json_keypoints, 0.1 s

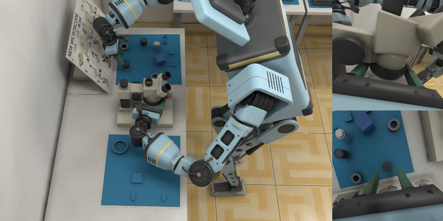R 581 -189 84, -31 0 -95, 1 100 0, 49. L 427 54 111, -25 -96 -9, -97 26 -3, 85. Base. Camera 371 1084 1585, 0 -55 -84, -100 -1 1
{"right": {"points": [617.8, -189.2, 198.0, 580.7, -223.1, 83.7, 581.2, -154.1, 83.8]}, "left": {"points": [457.3, 169.1, 122.1, 376.0, 67.2, 109.4, 477.3, 40.1, 112.5]}, "base": [0.0, 0.0, 0.000]}

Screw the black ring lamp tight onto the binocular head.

{"right": {"points": [617.7, -189.3, 197.8, 580.7, -223.2, 83.5, 581.2, -154.2, 83.7]}, "left": {"points": [423.2, 174.9, 119.1, 376.0, 54.1, 107.6, 477.2, 56.8, 110.1]}}
